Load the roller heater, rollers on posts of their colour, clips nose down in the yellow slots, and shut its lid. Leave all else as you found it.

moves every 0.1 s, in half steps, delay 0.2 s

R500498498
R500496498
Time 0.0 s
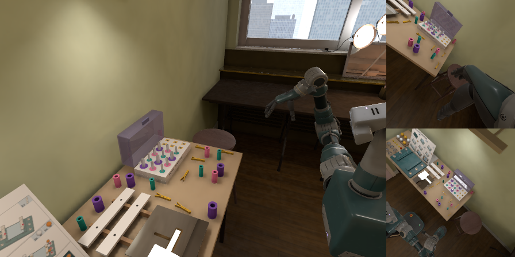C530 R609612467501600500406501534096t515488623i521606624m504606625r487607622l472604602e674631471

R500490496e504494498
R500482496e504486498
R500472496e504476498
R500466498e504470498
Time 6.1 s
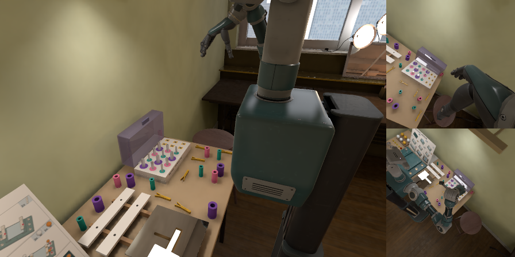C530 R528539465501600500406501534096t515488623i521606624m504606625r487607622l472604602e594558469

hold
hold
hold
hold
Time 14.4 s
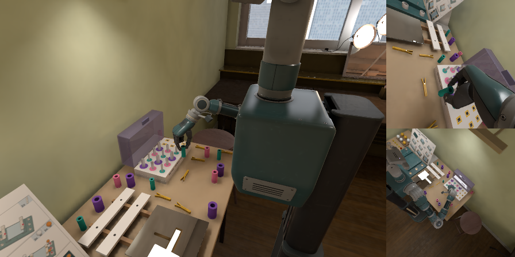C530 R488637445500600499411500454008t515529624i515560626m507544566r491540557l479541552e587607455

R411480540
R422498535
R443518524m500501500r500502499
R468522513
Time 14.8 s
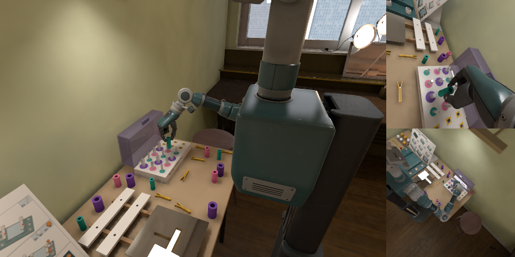C530 R470634453501600499411500454008t515529624i515560626m507544563r490541557l478542551e568608459

R488512503
hold
hold
hold
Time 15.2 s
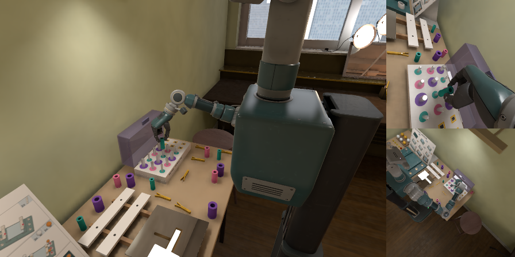C530 R466637455500600499411499454008t515529624i515560626m507545563r490543556l478542551e563609459

hold
R500504496
R500508496
R500514496
R500520496
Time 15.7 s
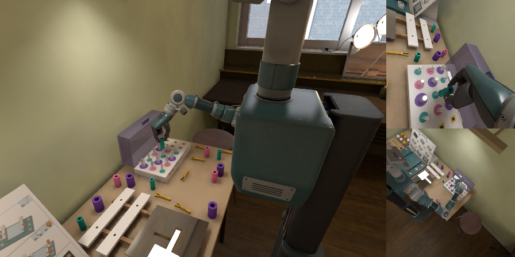C530 R466638455500600499411499454008t515529624i515560626m507545563r490543556l478542551e564609458

R500530496
R500538498t501508498i501492497
R502540498t500503499i500497499
R500534498t500499500i500501500
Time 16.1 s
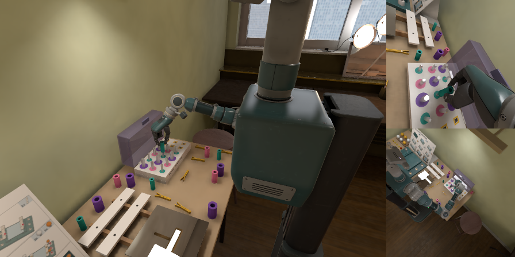C530 R465644455500600499411499454008t516529624i515560626m507545563r490543556l478542551e564611457

R500522498t500499500i500501500
R500512498t500498500i500502500
Rt500498500i500502500
Rt500497500i500503500
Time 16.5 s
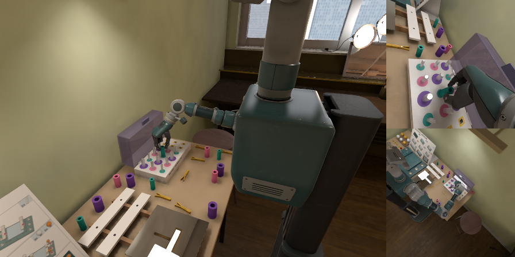C530 R465649455500600499411499454011t515527624i515563626m507545563r490543556l478542551e565613455

Rt500498500i500505500m500500502r500499502l500499501
Rt500500501m500499506r500498506l501498505
Ri500502500r500499505l500499503
Rt500501500m499500506l500499502
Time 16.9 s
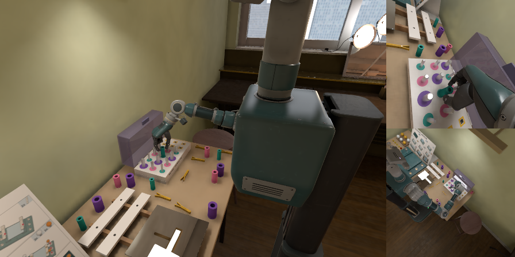C530 R465649455500600499411499454016t515525624i515567626m507545566r490541558l478541553e565613455

R502484496502500502500m499500502r500500502l501498503
R503458494m500500502r500500502
R493446473506498505500t500497500i500503500m500500502r500500502
R473452439511494509500r500500502l500500501
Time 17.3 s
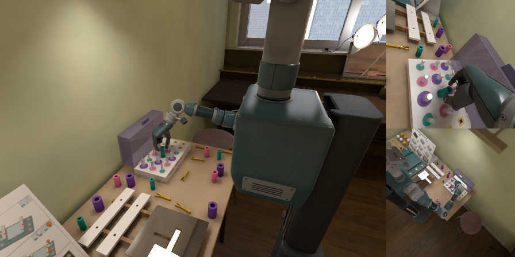C530 R465646455499600500411499454015t515526624i516568626m506544570r490541563l479538557e565612456

R456474408517490512500t500497500m500500502r500500502l500500501e466524482
R447492395519488514500m500500502e455534471
R444506393517488514500r500499501l500501501
R445510395517488514500r500499501
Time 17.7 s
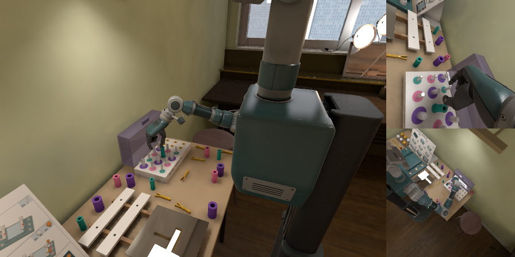C530 R458639440491599509414497449020t515523624i516571626m506544573r490541565l479538559e559615453

R445512395519488514500
R445514395519488514500
R443516395517488514500
R443516397517488514500
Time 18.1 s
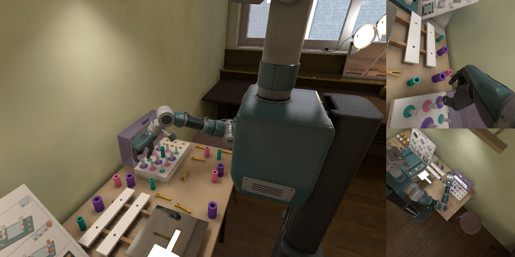C530 R446642419480596520419496441020t515523624i516571626m506544574r490540566l479539559e548622445

R443518397518488516500e445530435
R443518397518488516500
R443518397517490514500
R441518401517490514500
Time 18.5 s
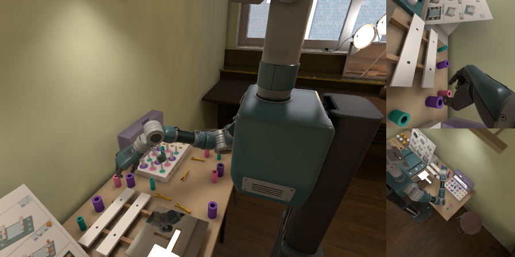C530 R434645398468590529425495434020t515523624i516571626m506544574r490540566l479539559e536628432

R439518401519488514500
R439520401519488514500
R437518402517488514500
R436520406517488514500
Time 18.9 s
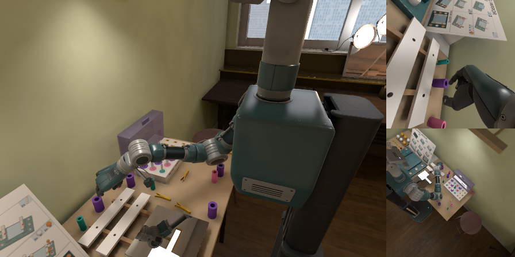C530 R421648378458582537431497428020t515523624i516571626m506544574r490540566l479539559e524630419

R439520421517488514500
R447522438513490512500
R464516462507494507500
R484508482
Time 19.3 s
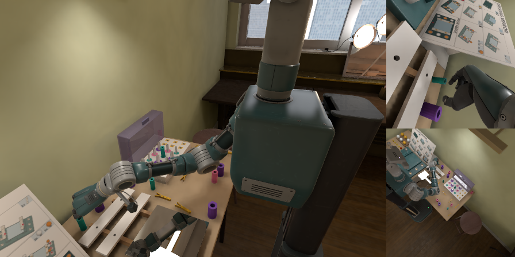C530 R408652362447574542437499423020t515523624i516571626m506544574r490540566l479539559e515628406

hold
R502500500500500502500
hold
hold
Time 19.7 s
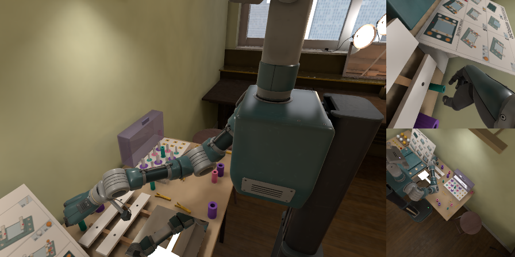C530 R405653360446572543437499422020t515523624i516571626m506544574r490540566l479539559e513627404

hold
R502514500
R502526500t500503500i500497500
R502530498t500505500i500494500
R502524498500498500500
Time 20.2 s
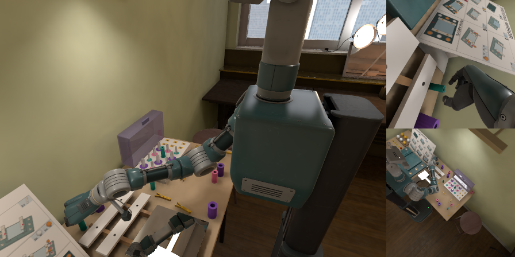C530 R406655360446572543437499422020t515523624i516571626m506544574r490540566l479539559e514628404

R502516498t500504500i500494500
Rt500504500i500494500
Rt500504500i500494500
Rt500501500i500498499
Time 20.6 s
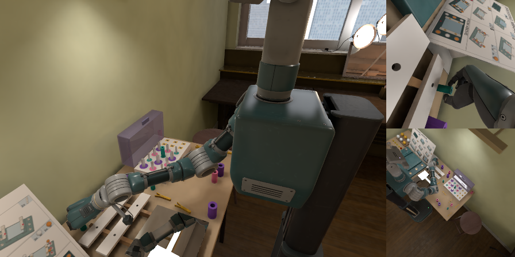C530 R406659360445572542438499422011t515528624i516564626m506544574r490540566l479539559e515628404

R500500498t500503499i501495498m500499500
Rt500508498i501491497m500499497r500501498l500500498
R502496498t501512497i502488497r500500497l501500497
R510476501m500500497r500500497
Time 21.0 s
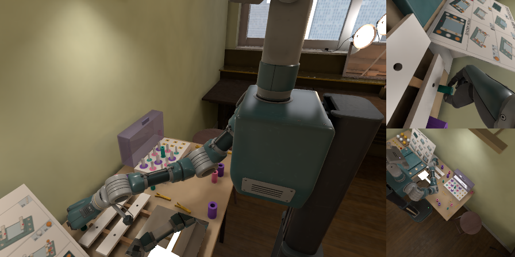C530 R406659360445572542438499422009t515529624i516561625m506544574r490540566l479539559e515628404

R519454508t501512497m500500497r500500497l501501497
R543446531502502500500m500500497r500500497
R566454556i501489496m500500497r500500497l500500498
R580464575m500500497r500500497l500500498
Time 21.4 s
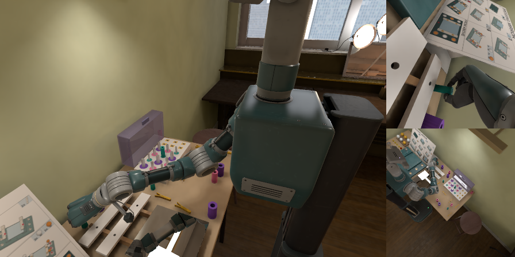C530 R408653361445572542438499422007t515530624i516560626m506544570r490540562l479540555e517629408

R579470583
R574476589m500500497r500501497l500501498
R570480590
R568480592
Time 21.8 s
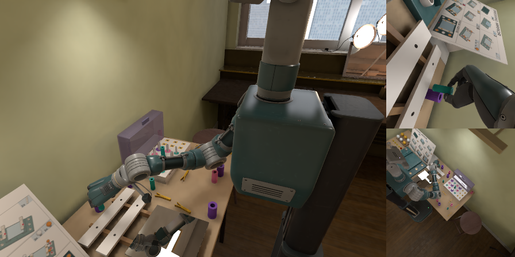C530 R423646377446572543437499422007t515529624i516560625m506544566r490540558l479540553e530630424

R566480594t502512497m500501498r499501499l500501499
R562480596
R557480599500500500500
R553482601
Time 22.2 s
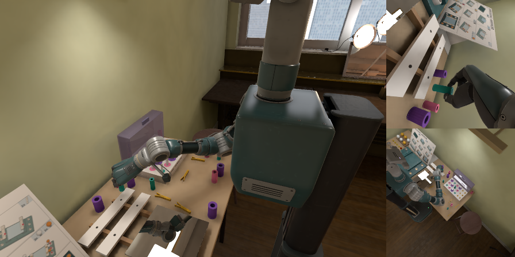C530 R437643396446572543437499422008t515529624i516560625m507544564r490542556l478541551e545625440

R551482602r500501499
R545482604
R538482607
R528486610
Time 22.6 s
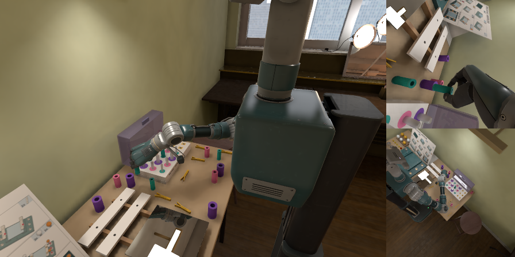C530 R447639418446572543437499422008t516529624i516560625m507545563r490542556l478542551e560613456

R518488607
R502492591
R490498567
R490502535
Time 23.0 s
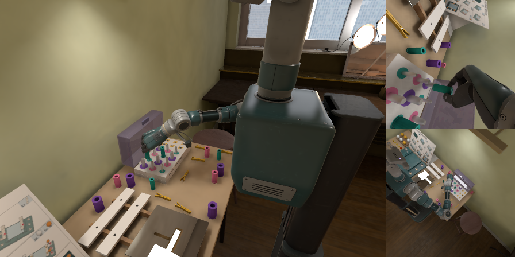C530 R452637440446572543437499422008t516529624i516560625m507545563r490543556l478542551e569597465

R497500512
hold
hold
hold
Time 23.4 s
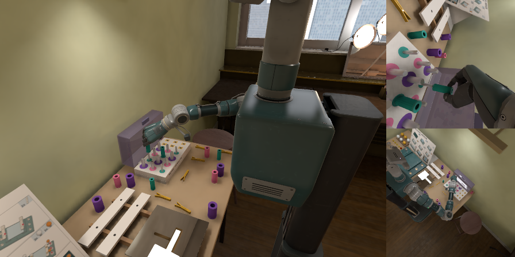C530 R450637447446572543437499422008t516529624i516560625m507545563r490543556l478542551e569595466

hold
hold
R502500496
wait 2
R500500496
Rt500513496
R500502496
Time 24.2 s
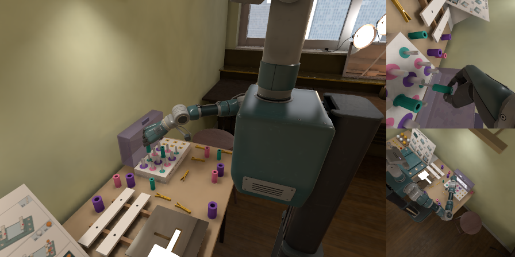C530 R450638447446572543437499422008t516529624i516560625m507545563r490543556l478542551e569595466

R498504496
R498510496500500498500
R498516496
R500524498
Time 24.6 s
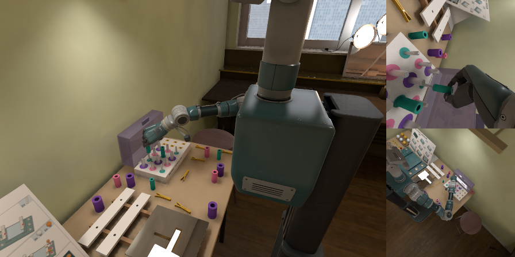C530 R450639447446573543437499422008t515530624i516561625m507545563r490543556l478542551e568596466

R502534498
R502540498t501506499i501494499
R500540496t500499500i500499500
R500530496i500501500
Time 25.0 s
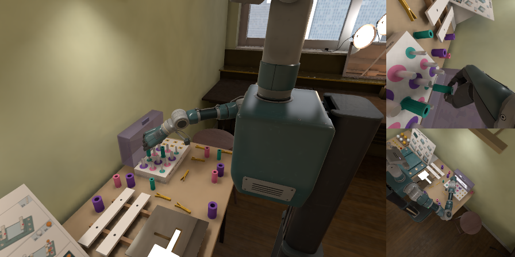C530 R450645447447573543437500422008t515530624i516561626m507545563r490543556l478542551e568599465

R500518498t500499500
Rt500498500i500502500
Rt500497500i500503500
R502498496t500497500
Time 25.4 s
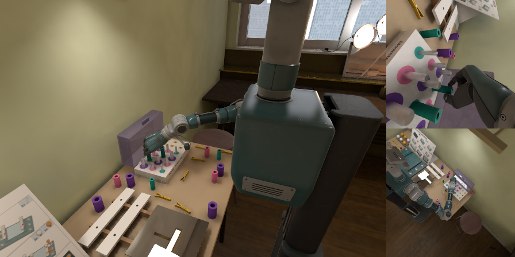C530 R450650447447573543437500422011t515528624i516563626m507545563r490543556l478542551e568601464

Rt500499500i499503500m500499504r500500503l500499503
Rm500500506r500499503
Rm500499505r500498507l501498506
Rm500500502r500499504
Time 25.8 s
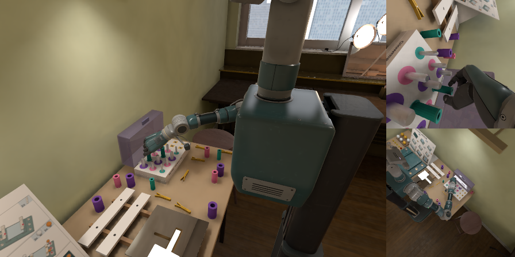C530 R450650447447573543437500422015t515526624i515567626m507544566r490542558l478541553e568601464

R500498498m500500502r500500504l500500503
Rm500500502r500500502l500500502
Rr500500502
Rm500500502r500500502
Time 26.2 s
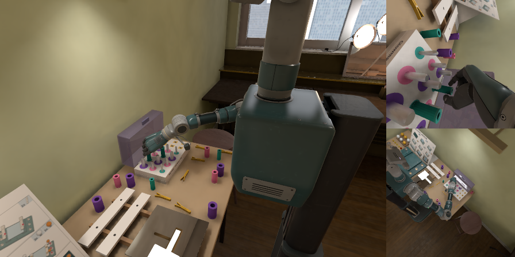C530 R450650447447573543437500422015t515526624i515567626m507543570r490541564l478540558e568601464

Rm500500502l501500501
R502494498m500500502r500499501
R502470496m499500502r500499501
R501448490500500502500t500499500i500502499m499500502
R497450457t500493500i500507499m500500502
R490474424t500490500i500510500
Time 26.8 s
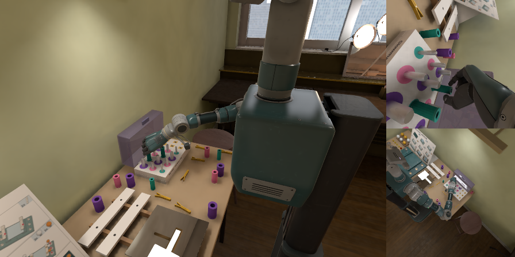C530 R450646447446573543437500422015t515526624i515567626m506543573r490540566l479539559e568599465

R475504403e460570459
R459530401e446582444
R448544406e439580435
R445546413e439568437
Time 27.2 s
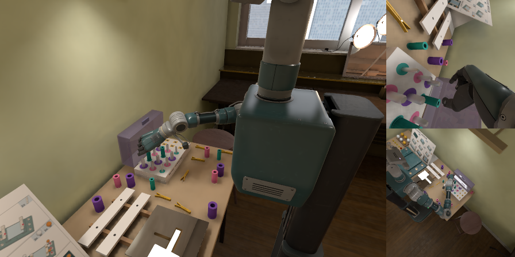C530 R447643432446573543437499422028t515517624i515577626m506543574r490540566l479539559e561610458

R454544430e450552446
R465536450e465534458
R483520472e483516476
R495508487e495506491
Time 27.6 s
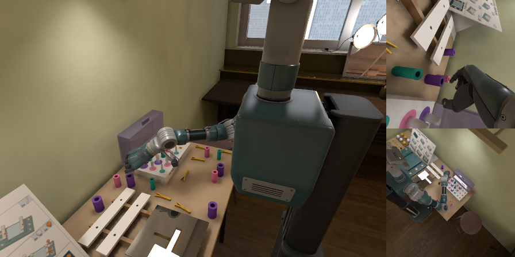C530 R436652416446573543437499422029t515516624i515578626m506543574r490540566l479539559e550622446

Re500500502
hold
R500500498
R500512498500498500500
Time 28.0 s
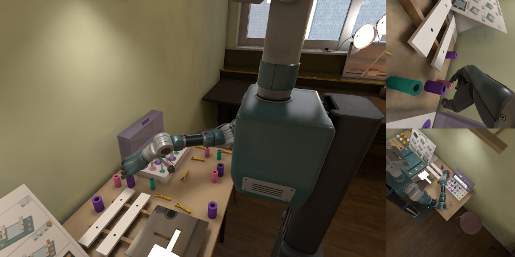C530 R435654414446572543437499422029t515516624i515578626m506543574r490540566l479539559e550623445

R500524498t500504500i500496500
R502528498t500506500i500494500
R502524498t500506500i500494500
R500514498t500504500i500494500
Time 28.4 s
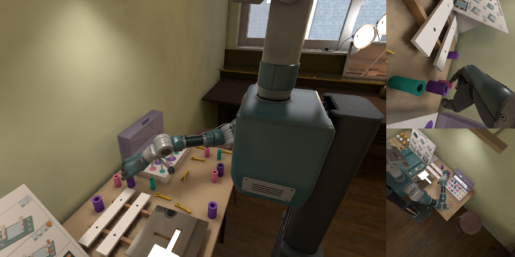C530 R435657414446573542438499422026t515518624i515575626m507543574r490540566l479539559e550623444

R500506498t500504500i500494500
Rt500504500i500494500
Rt500502500i500496499
Rt501506499i501492498m500500498r500500498l500500499
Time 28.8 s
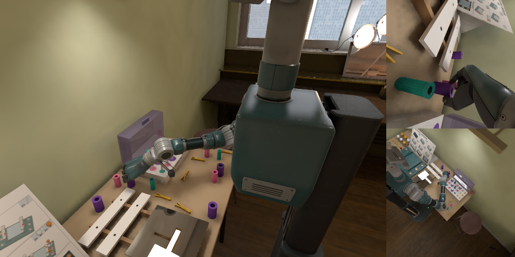C530 R435660414446573542438499422018t515523625i515569626m507543574r490540566l479539559e550624444

Rt501511498i502489497m500500497r500500497l500500497
R500496498t502512497i502489497m500500497r500500497
R500478498t501513497i501487497m500500497r500500497l501500497
R502456498i501488497m500500497r500500497
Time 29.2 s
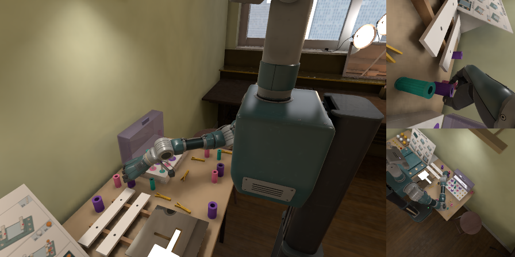C530 R435660414446573542438499422017t515523624i515568625m507543571r490540563l479539557e550624444

R506430503m500500497r500500497l501501498
R511418511m500500497r500500497l500500498
R520420533
R532432554i502487497m500500497r500501497l500500498
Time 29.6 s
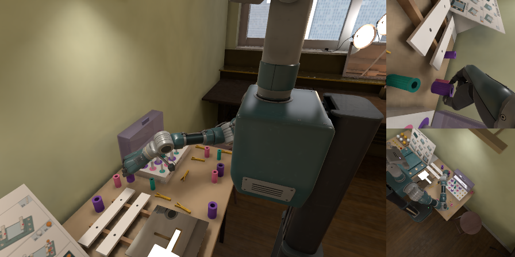C530 R435648415445572542438499422017t515523624i515568625m507543568r490540560l479540554e550620448

R541450569
R542466571m500500497l500501498
R533484560
R525496545m500501498r499501499l500501499
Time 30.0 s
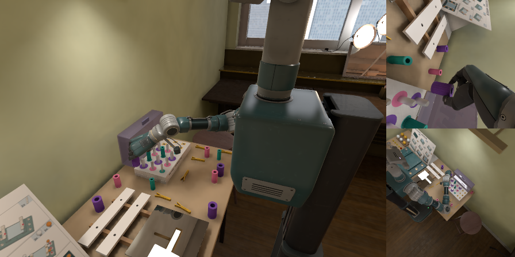C530 R443637429446573542438499422017t515523624i515568626m507543564r490541557l479540552e558609458

R513502524e521488508
hold
Rm500501500r500502499l500501500
hold
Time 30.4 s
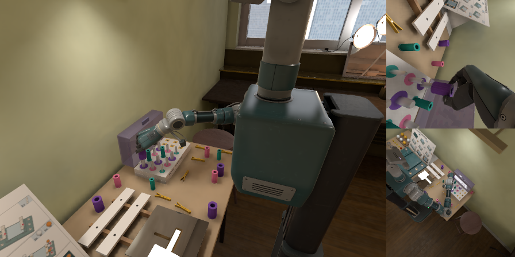C530 R446637435446573542438499422018t515523624i515568626m507544563r490541556l478541551e562605461

R500500498
R500504498
R500508498
R500514498498500500500
R500520498
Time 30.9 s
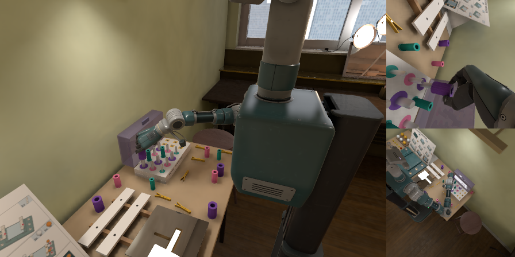C530 R446638435446573542438499422018t515523624i515568626m507545563r490543556l478542551e562606461

R500530498
R502538496t500509498i502490498
R502540496t500503499i501497499
R502536498t500499500i500501500
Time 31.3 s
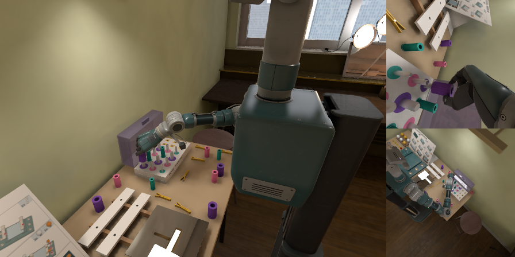C530 R445643435446573541438498422018t515523624i515568626m507545563r490543556l478542551e563608460

R500524498t500499500
R500512498t500498500i499502500
Rt500498500i500502500
Rt500496500i500505500m500499502r500499501l500499501
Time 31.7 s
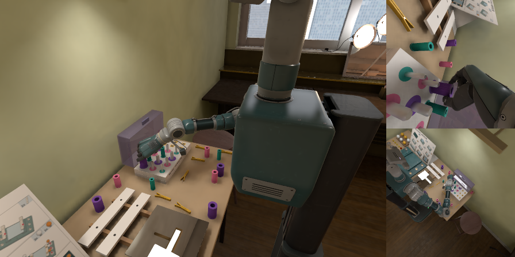C530 R445649435446573541438498422021t515522624i515570626m507545563r490543556l478542551e563609458

Rt500498500m500499505r500499502l500500503
Rm500500506r500498506l500499504
R500494496m500500506r500499504l501498506
R500474496m499500506r500497504
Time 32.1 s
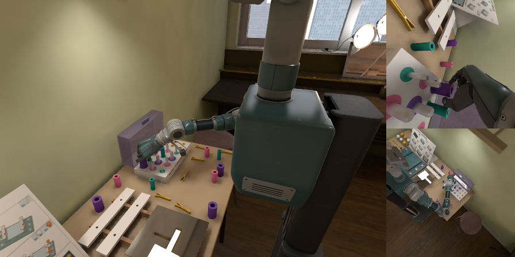C530 R445650435446573541438498422026t515519624i515575626m507544566r490542557l478542553e563609458

R499452490498502498500i500499500m499499505r500498503l500500502
R484452466493508493500r500499503l500500502
R465470438485514486500
R440500429482516482500
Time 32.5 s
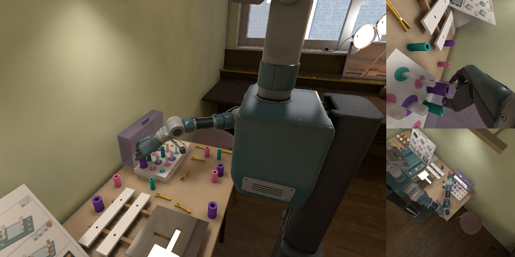C530 R445644434447574541437498422025t515519624i515575626m506543573r490539563l478540558e561609459

R423524435482516480500r500501501
R416540442482516480500r500501501
R417542448482516482500r500501501l501499500
R432538460483512486500r500500501
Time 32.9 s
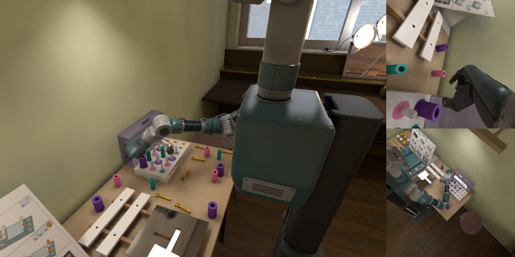C530 R433645421462585537429498430025t515519624i515575626m506543574r490540565l478540559e540617448

R451532472489510489500r500500501
R476520485495506493500
hold
hold
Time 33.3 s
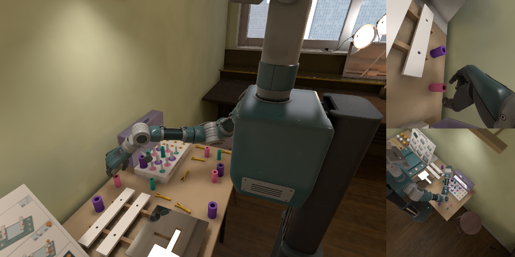C530 R420653413474591531423500436025t515519624i515575626m506543574r490540566l479539559e527619439

hold
hold
hold
R500514498
